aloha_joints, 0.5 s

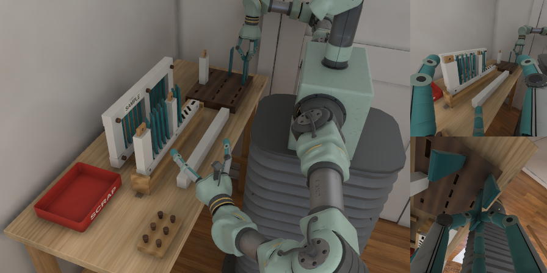R joints 93 93 -87 99 -119 116 -26, 332 -551 128, 1 15 -99, -100 10 0, 6, tips 0 -13 145, 8 6 144, -7 6 144. L joints 58 99 -101 138 -126 -41 -36, 320 234 197, 56 -83 6, -74 -46 50, 142, tips 0 82 147, 71 -41 147, -71 -41 147. Torso joints 342. Base. Camera 124 945 847, 20 -76 -61, -96 -27 2
[1.006, 1.728, -1.760, 2.407, -2.201, -0.721, -0.634, 1.00, 0.000, 0.082, 0.147, 0.071, -0.041, 0.147, -0.071, -0.041, 0.147, 1.627, 1.629, -1.520, 1.727, -2.080, 2.018, -0.459, 0.04, 0.000, -0.013, 0.145, 0.008, 0.006, 0.144, -0.007, 0.006, 0.144, 0.342, 0.000, 0.000, 0.000]

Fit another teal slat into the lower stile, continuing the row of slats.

[1.006, 1.729, -1.760, 2.407, -2.201, -0.722, -0.633, 1.00, 0.000, 0.082, 0.147, 0.071, -0.041, 0.147, -0.071, -0.041, 0.147, 1.658, 1.616, -1.444, 1.714, -2.156, 2.177, -0.533, 0.00, 0.000, -0.001, 0.140, 0.003, -0.001, 0.140, -0.002, -0.002, 0.140, 0.342, 0.000, 0.000, 0.000]
